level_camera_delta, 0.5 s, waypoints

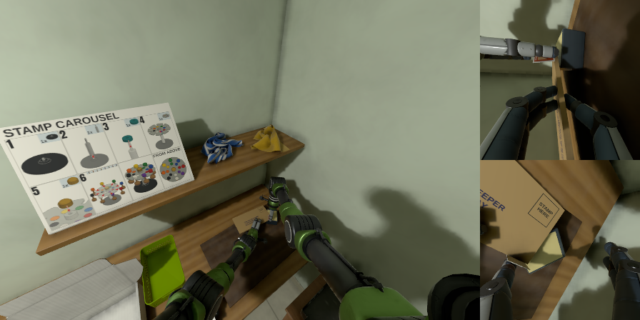R 209 838 644, 14 92 37, 31 -40 87, 126, tips 0 -75 146, 12 74 146, -12 74 146. L 111 885 571, 38 20 90, -8 98 -19, 2, tips 0 9 145, 12 -11 148, -12 -8 146. Base. Camera 945, 0 59 81, 100 0 0

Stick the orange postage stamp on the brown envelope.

R502497506501500500500t500503501i500500500 L500501499500501500498t500481490i500519490m500511496 B500500500
